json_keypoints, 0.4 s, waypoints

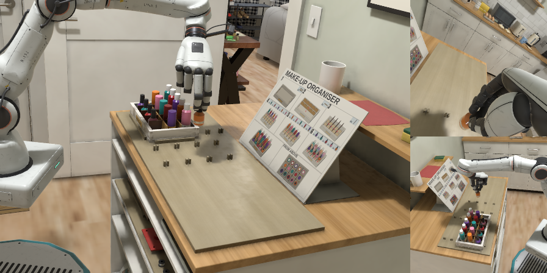R 634 116 189, 2 -1 -100, 13 -99 2, 6, tips 22 54 177, 34 79 178, 9 83 178, -14 60 80, -31 60 72. Camera 702 -1221 668, -3 92 -40, 99 7 8
{"arm": {"points": [631.8, 117.8, 309.0, 632.1, 129.0, 188.8, 635.5, 103.3, 189.2], "thumb": [21.5, 53.9, 176.6], "index": [33.6, 79.4, 178.1], "middle": [8.9, 82.8, 178.0], "ring": [-14.0, 60.4, 79.5], "little": [-31.2, 59.7, 72.0]}}

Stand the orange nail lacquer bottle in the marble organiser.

{"arm": {"points": [504.6, 212.3, 301.6, 504.9, 219.4, 181.4, 503.7, 199.5, 181.8], "thumb": [22.7, 64.9, 173.4], "index": [32.9, 74.2, 176.2], "middle": [8.7, 77.8, 176.1], "ring": [-14.3, 60.8, 79.3], "little": [-30.6, 59.7, 71.8]}}
